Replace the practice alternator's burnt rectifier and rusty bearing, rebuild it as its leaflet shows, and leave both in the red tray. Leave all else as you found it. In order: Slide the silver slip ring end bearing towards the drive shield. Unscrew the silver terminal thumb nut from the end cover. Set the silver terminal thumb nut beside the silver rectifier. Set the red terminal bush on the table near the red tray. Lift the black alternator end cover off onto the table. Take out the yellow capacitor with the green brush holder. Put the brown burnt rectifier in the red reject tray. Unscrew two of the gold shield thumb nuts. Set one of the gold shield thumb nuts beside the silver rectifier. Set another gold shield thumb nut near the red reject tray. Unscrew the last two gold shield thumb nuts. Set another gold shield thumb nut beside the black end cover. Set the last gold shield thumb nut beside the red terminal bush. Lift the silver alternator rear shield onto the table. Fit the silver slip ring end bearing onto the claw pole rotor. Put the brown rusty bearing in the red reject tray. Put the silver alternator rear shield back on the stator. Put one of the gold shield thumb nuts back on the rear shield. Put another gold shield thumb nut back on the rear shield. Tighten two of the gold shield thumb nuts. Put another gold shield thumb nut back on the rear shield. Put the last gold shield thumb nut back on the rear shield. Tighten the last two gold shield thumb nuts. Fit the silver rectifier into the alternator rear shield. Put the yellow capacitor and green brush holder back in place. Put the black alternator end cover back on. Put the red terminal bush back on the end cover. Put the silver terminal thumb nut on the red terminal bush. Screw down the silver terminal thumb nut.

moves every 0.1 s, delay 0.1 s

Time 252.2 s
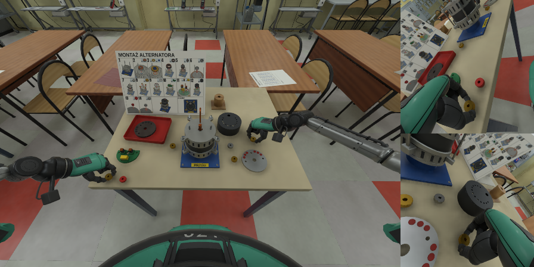C551 R560635347500600500429500570009t516530624i516563625m507545563r490543556l478542551e615563260 L411633303500600500429500430009t515469625i515435625m507455563r490457556l478459551e371531228 E500548

Lm500500501
Rt500517495 L500502500t501490497i501509498
Lt501488496i502511497
Rt500513496i501488496 Lt501490498i501509498
Rt500504499i500496499 Lt500497499i500503499
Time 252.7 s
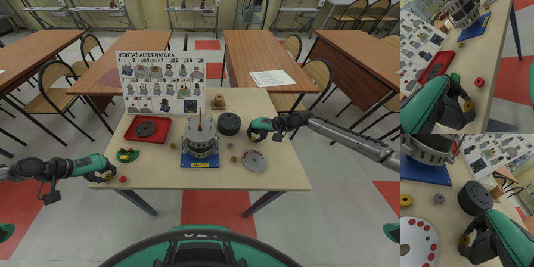C551 R560635347500600500429500571009t516530624i516563625m507545563r490543556l478542551e615563260 L411634303500600500429500430009t515469624i515435625m507455563r490457556l478459551e371531229 E500548

Rt500499500i500501500 Lt500501500i500499500
Rt500498500i500501500 Lt500502500i500498500
Rt500498500i500502500 Lt500502500i500498500
Rt500497500i500502500 Lt500503500i500497500
Rt500494500i500506500m500500502r500499501l500499501 Lt500508500i500493500m500501501r500501501l500501501
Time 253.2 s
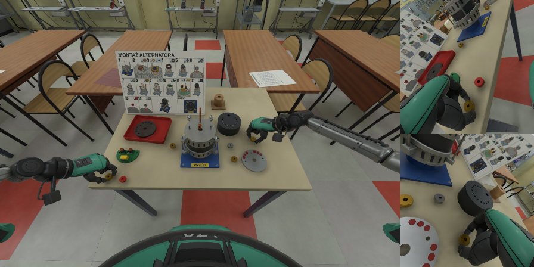C551 R560635347500600500429500571012t516528624i515565625m507545563r490543556l478542551e615563260 L411634303500600500429500430011t515470624i515434625m507455564r490457556l478459551e371531229 E500548

Rt500491500i500510500m500499505r500499502l500499504 Lt500512500i500490500m500501505r500501504l501502503
Rt499490500i500511500m500499506r500498506l500499503 Lt500513500i500489500m500500506l501502505
Rt499492500i500509500m499500506r500499504l501499505 Lt501510500i500491501m500500506r500501507
R500500500t499494500i500506500m499500506r500498504l501499504 L500499500i500493501m499500505
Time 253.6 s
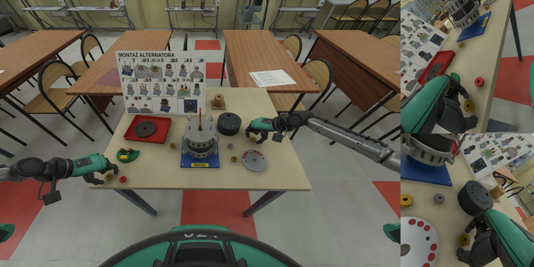C551 R560635347500600500429500571024t515520624i515574625m507544568r490541560l478540554e615563260 L411634303500600500429500430026t515481624i515425625m507456569r490459560l479461555e371531229 E500548

R500491500t500498501i500502501m500499506r500499506l501499505 L500491500t500498500i500498501m499501505r500501505l500500504
R500480500t500506500i500496500m500499503r500500504l500499503 L500481501t500488499i500508499m500501502r500500502l500500503
R500473500t501515499i501487499m500500499r500501500l500500499 L500474501t500482498i501517498m500500497r500500498l500499500
R500471499t501520496i501482496m500500497r500500497l501500497 L500472499t500499500i500501500m500500501r500500501l500500501
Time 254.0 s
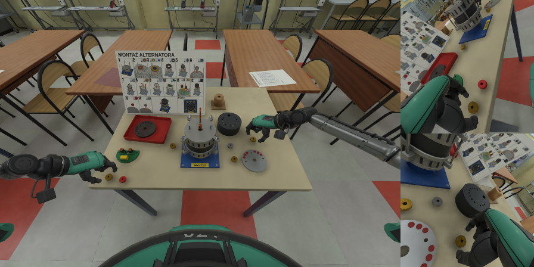C551 R560630347500600500429500571024t515520624i515575625m506543574r490540565l479539559e616562259 L411628303500600500429500430021t515477624i515426625m506457573r490460565l478461559e371529226 E500548

R500464499t500499500i499500500m500500501r500500501l500500501 L500465500i500498501
R500458500t499491501i499507501m500500502l500500502 L500459501m500500502r500500502
R500460500r500500502l500500502 L500461500m500500501
R499468500i500504501m500500501r500500501 L500469500
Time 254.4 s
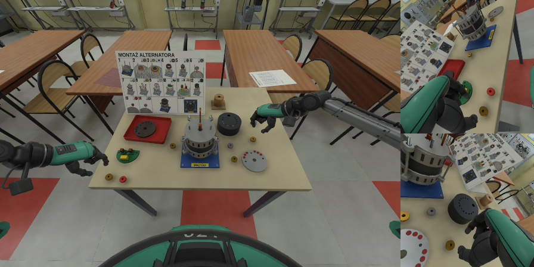C551 R560614347500600500429500571018t515524624i515571625m506544574r490540565l478539559e618556258 L411613303499600500429500430022t515479624i516427626m506457574r490460566l478461559e372522220 E500548

R500482500 L500483500
L501494500
hold
hold
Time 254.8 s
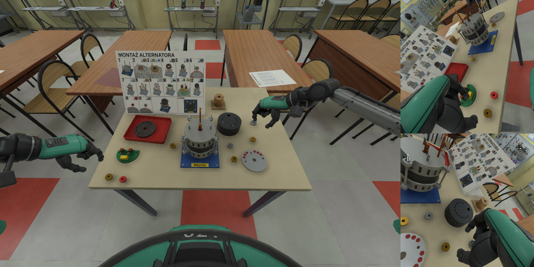C551 R560607347500600500429500571023t515521624i515573626m506543574r490540566l479539559e619554258 L411606303500600500429500430022t515479624i516427626m506457574r490460566l478461559e373519217 E500548

Li499499500
Lt500507502i499491500m500499504r500500501
Lt499522501i500473497m499487524r500501512l501501507
Lt500542493i503456488m498454540r497477541l500494528
Lt499546484i502455482m498423530r495436546l495461545
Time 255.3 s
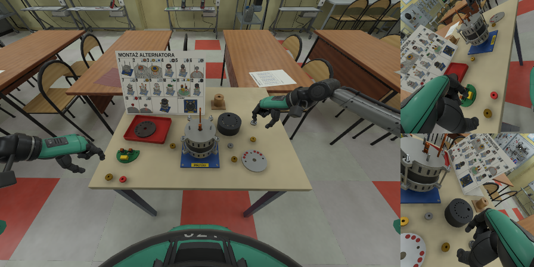C551 R560607347500600500429500571023t515520624i515573626m506543574r490540566l479539559e619554258 L411606303500600500429500430036t515487626i515417626m506455582r490460569l479461561e373519217 E500548

Lt502533484i503471485m499425509r495417526l489420523
Lt500517487i503487492r500437502l491420495
Lt500507493i503495496m500485493r503471492
Li503497498m500496497r502487493
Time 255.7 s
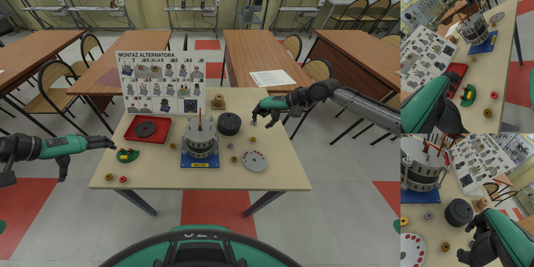C551 R560607347500600500429500571023t515520624i515573626m506543574r490540566l479539559e619554258 L411606303500600500429500430096t516533610i519373608m504374611r485384612l470390598e373519217 E500548

Lm500499499r501491495
Rt500497501i500505501m500500504 Ll500498497
Rt500487502i500515502m499504521
Rt501479501i503524500m498525542
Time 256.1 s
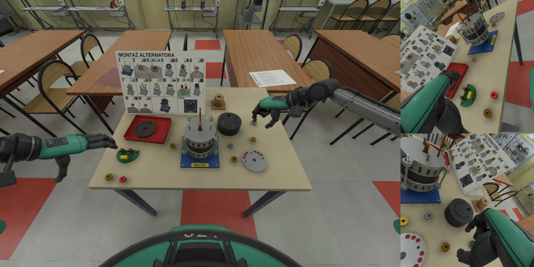C551 R560607347500600500429500571024t515520624i515574626m506543575r490540566l479539559e619554258 L411606303500600500429500430096t515536607i521370607m504370608r488370605l470377585e373519217 E500548

Rt501473499i507525498m497548546
Rt501479497i507515498m501551529
Ri506509498m502536509
Rm502521500
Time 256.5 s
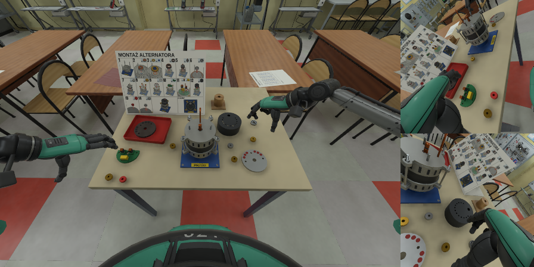C551 R560607347500600500429500570086t515493624i521603625m504585626r490540566l479539559e619554258 L411606303500600500429500430096t515536607i521370607m504370608r488369605l470377586e373519217 E500548

Rm501511499
hold
hold
hold
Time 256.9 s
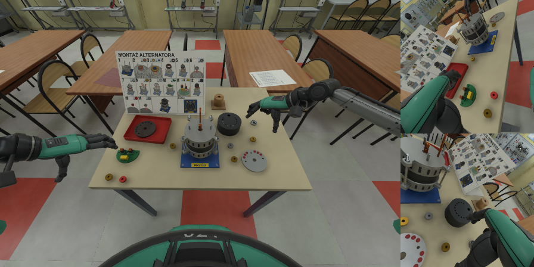C551 R560607347500600500429500570096t516488623i524606624m506606625r490540566l479539559e619554258 L411606303500600500429500430096t515536607i521370607m504370608r488369605l470377586e373519217 E500548

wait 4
R503503510500503500500t499510501i500496501m500495500 L511493504501503500500t500496504i500505504m500504504r500505504l501504504
R507508521500506500500t499515501i500490501m500489500 L524486508502505501500t500495505i500505505m500505505
R510512531500508500500t500516501i500488501m500487500 L535480512503507502500r500505504
R512515537500510500500t500514500i500488500m500488500 L541477514504508502500t500497503i500504504m500504504r500504503
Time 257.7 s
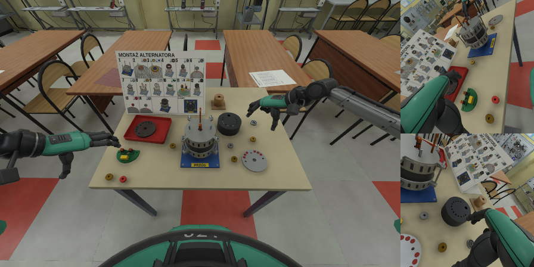C551 R561609351500600500432500573089t515497624i524601626m506601625r490540566l479539559e617556261 L416603305499600501426500432096t515533610i521373610m504373611r488373608l471382591e373520219 E500548

R512516540501511500500t500514500i500489500m500488500e483508523 L544476514505509502500t500497502
R512516539501511500500t500508500i500489500m500488500 L544476513505509502500t500499500i500503501m500501500
R511519535501509499500t500506500i500489500m500488500 L544475513504509501500i500501501m500501501
R509523529501508499500t500505500i500501500m500499500 L543475514504509501500t500499500i500502501m500502500
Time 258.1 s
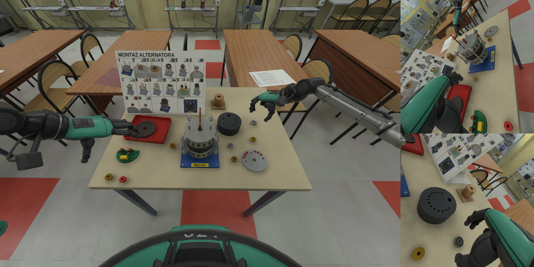C551 R566616367500600499444500583057t515513624i524585626m506585625r490540566l479539559e610560270 L434593311496600508418501442096t515530613i521377613m504377614r488377610l472384593e371526227 E500548

R506526518t500511499i500499500m500499500r500500498l500500498 L543476514505509502500t500494504i500505503m500503502
R503524507501502500500t500498500i500499500m500499500r499500500l501500500 L544476514505509502500t500488507i499508504m500505502
R501515501t500502500i500494500m500495500 L544476514505510502500
Rt500495501i500499500m500498500r500500501l500500501 L545478514505510502500t500505497i500496498m500498499e519526552
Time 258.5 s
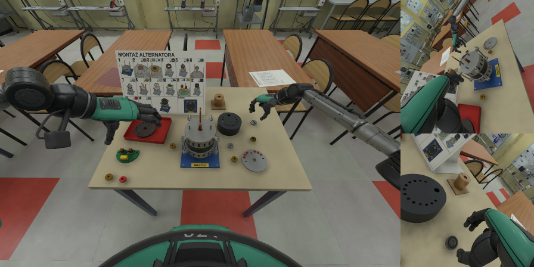C551 R569626376500600500450500587046t515520624i524582626m506581625r490540565l479539558e603564276 L454582317495599515411502454096t515525616i521382616m504380616r488377610l472384593e373539244 E500548

Rt500501500i500499500 L546483514505510502500t500509495e524519552
Rt500498500i500499500m500499500 L547488515504509502500e530518551
R500500500m500499500 L548493515504509502500e534516548
L549497515505509501500i500499499m500499500
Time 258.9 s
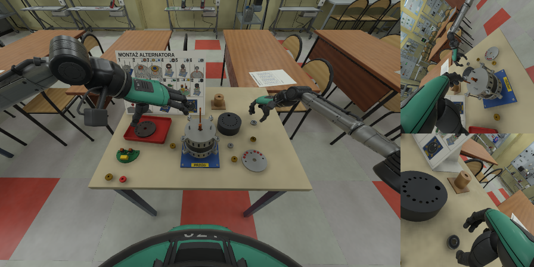C551 R569628376500600500451500587046t515518624i524579626m506579625r490540566l479539559e603565276 L473575324494597522405501468096t515528613i521379614m504378615r488377610l472384593e383549267 E500548

L549500515505509501500
L546504514505509501500
L533517510504506501500
L517531504
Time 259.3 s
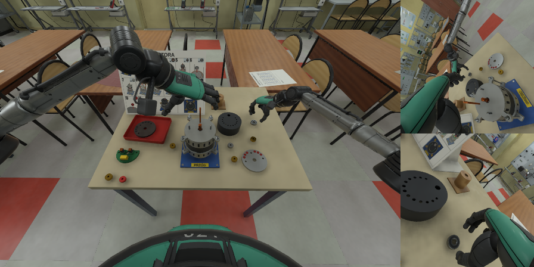C551 R569628376500600500451500587047t515516624i524578626m506578625r490540566l479539559e602565276 L494575331494596529402500481096t515529613i521378613m504377615r488377610l472383593e399554284 E500548

L505536501501501499500
L500532500
L499519500
hold
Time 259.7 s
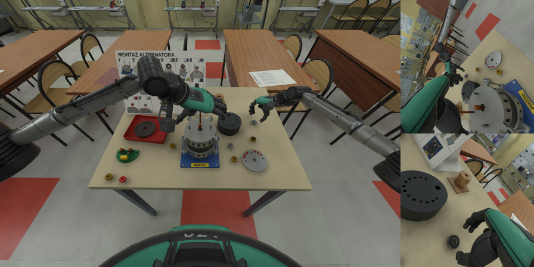C551 R569628376500600500451500587047t515516624i524578626m506578625r490540566l479539559e603565276 L499588333495595530401500483096t515529613i521378613m504377615r488377610l472383593e402560284 E500548

L500501499
hold
hold
hold
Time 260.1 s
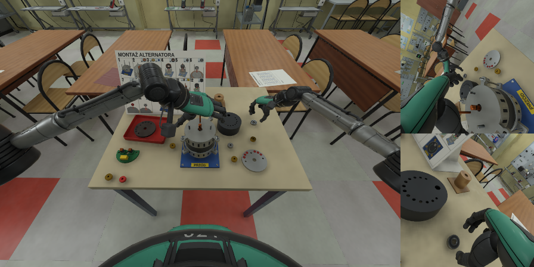C551 R569628376500600500451500587047t515516624i524578626m506578625r490540566l479539559e602565276 L499590332495595531401500483096t515529613i521378613m504377615r488377610l472383592e402561283 E500548

hold
R500499499 L499499499
hold
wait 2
R496508496 L500509500
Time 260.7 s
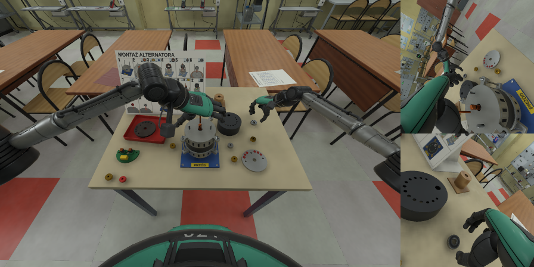C551 R569627376500600500451500587047t515516624i524578626m506578625r490540566l479539559e603565275 L499590332495595531401500483096t515529613i521378613m504377615r488377610l472383592e402561283 E500548

R492515492 L500518500
R494518494 L500520500
R498515498 L500516500
R499510499 L500514499
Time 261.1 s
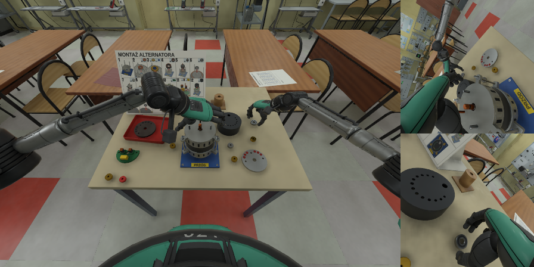C551 R567633373500600500451500587047t515516624i524578626m506578625r490540566l479539559e602567274 L499596332495595530401500483096t515529613i521378613m504377615r488377610l472383592e402563282 E500548

L500512500
L500512500
L500511500
L500507500
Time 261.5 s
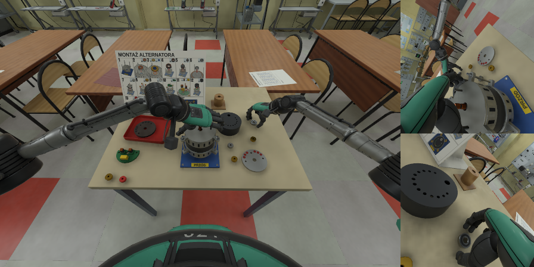C551 R566635373500600500451500587047t515516624i524578626m506578625r490540566l479539559e602567275 L499602332495595530401500483096t515529613i521378613m504377615r488377610l472383592e402565280 E500548

hold
hold
Ri500499499
Lt500497502i500502502m500503503r500502502l500503503
Rt501500501 Lt500495503i500504503m500505504r500504503l500505505
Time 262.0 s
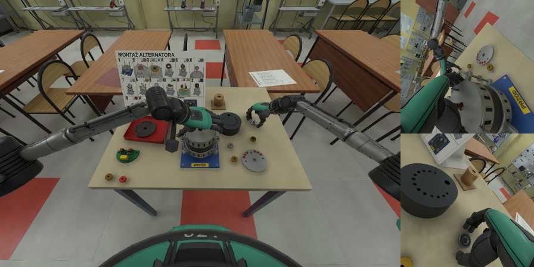C551 R566635373500600500451500587046t515516624i524577625m506578625r490540566l479539559e602568275 L499604332495595531401500483096t515529613i521378613m504377615r488377611l472382592e402566280 E500548

Ri500501500 Li500505504m500506504r500504503l500505505
Lt500497502i500505504m500506504r500504503l500505504
Rt501499500 Li500505503m500506503r500504503l500505504
R500501500 Lt500498501i500506503m500506503r500504503l500506504
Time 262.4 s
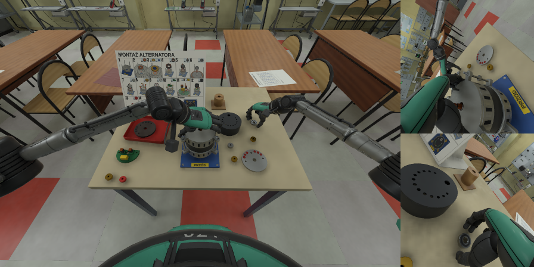C551 R566635373500600500451500587046t515516625i524578625m506578625r490540566l479539559e602567275 L499604332495595531401500483096t515524616i521383618m504384620r488382614l472390598e402566280 E500548

Lt500497501i500506503m500506503r500505503l500508505
R500501500500500500500 Lt500496503r499505503l500506504
Rt501499500 Lt500496502i500498499m500499500r499505503l500503502
Lt500496502r500504503
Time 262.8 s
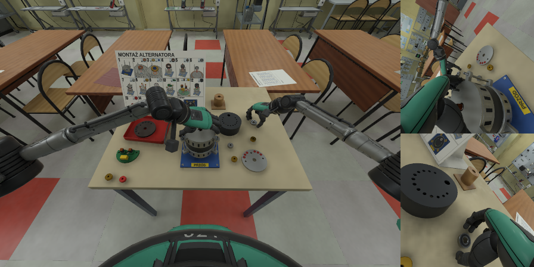C551 R566635373500600500450500587047t515516625i524578625m506578625r490540566l479539559e601567275 L499603332495595531401500483096t515521619i521388621m504389623r488387618l472398604e402566280 E500548

Rt501499500 Lt500495503r500504503l501503502
Lr500505502
Lt500496503r500506501
Lt501494502i500502501m500503501r500501500l500494497
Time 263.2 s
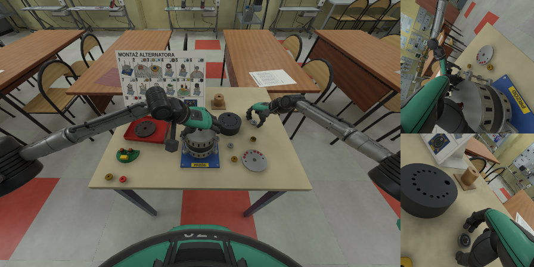C551 R567635373500600500450500587047t515516624i524578625m506578625r490540566l479539559e602567275 L499604332495595531401500483096t514518621i521386619m504387622r487392621l472401605e402566280 E500548

Lt501483504i500507503m500506501r500502501
Lt501472506i500512504m500508502
L501500500t500471506i499512504m500509502r501505501
L501497500t500477504i499512504m500510502r501508502
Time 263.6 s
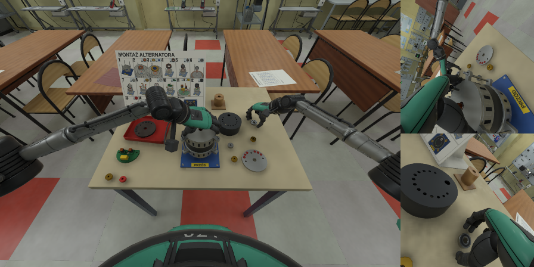C551 R567635373500600500450500587047t515516624i524578625m506578625r490540566l479539559e602567275 L499603332495595530401500484096t515512622i521389620m504388623r487391621l472395602e402566280 E500548

L501491500t499478503
L501481500r501506502e500490506
L501473500t498478503i499510503r501506502
L500467500
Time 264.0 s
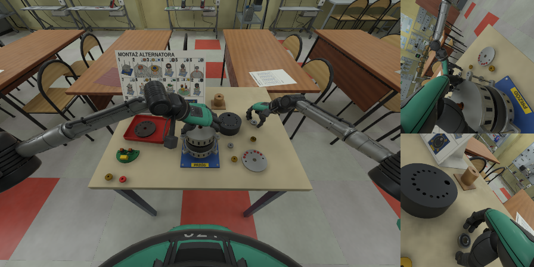C551 R566635373500600500450500587047t515515624i524578625m506578625r490540566l479539559e602567274 L499599332495595530401500484096t516512622i522390621m504389623r487392621l472395602e401564281 E500548

L500465500
L500467500t496479503m501510501
L500472500
L500482500
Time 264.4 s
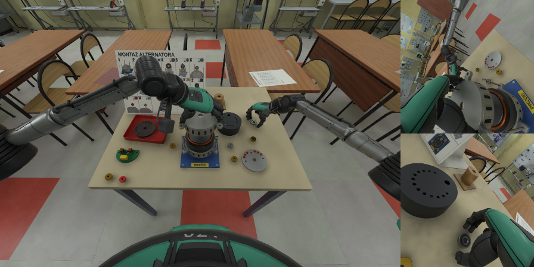C551 R566635373500600500450500587047t515516624i524578625m506578625r490540566l479539559e602567275 L499585332495595531401501483096t517511623i521389620m504388623r487392621l472395602e402559284 E500548

Lt494480503m501511502
hold
hold
hold
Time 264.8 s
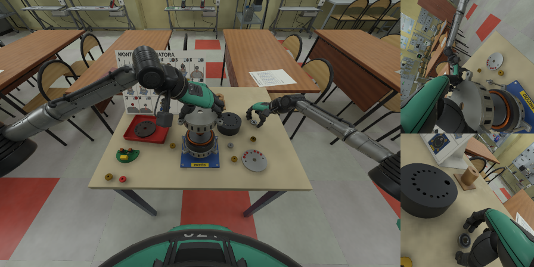C551 R566635373500600500450500587047t515516624i524578625m506578625r490540566l479539559e602567275 L499582332495595530401500483096t515512622i521389621m504389623r487392621l472395602e402557285 E500548

hold
L501499500
hold
hold
hold
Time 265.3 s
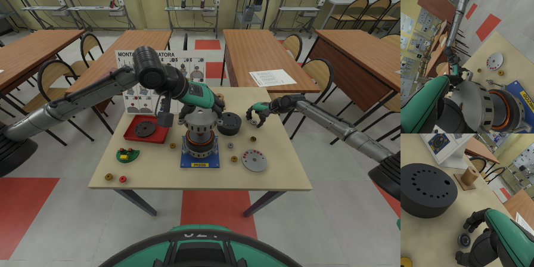C551 R566635373500600500450500587047t515516624i524578625m506578625r490540566l479539559e602567275 L499582332495595530401500483096t514513622i521390621m504389623r487392621l472395602e402557285 E500548

Rt500505500i500495500m500495500 L487499495
L473499489
Rm500495500 L460500485
Rt499505500i500496500m500495500 L454500483
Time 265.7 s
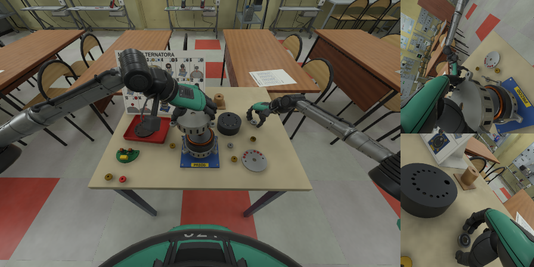C551 R566635373500600500451500587041t515517625i524574625m506573625r490540566l479539559e601567275 L491583329496595531401501483096t514513622i521390621m504389623r487392621l472395602e397557281 E500548

Rt500505500i500496500m500495500 L451501482
Rt500505500m500495500 L451502481
Rt500506499i500496500m500495500 L453509482
Rt500506499m500495500 L457519484
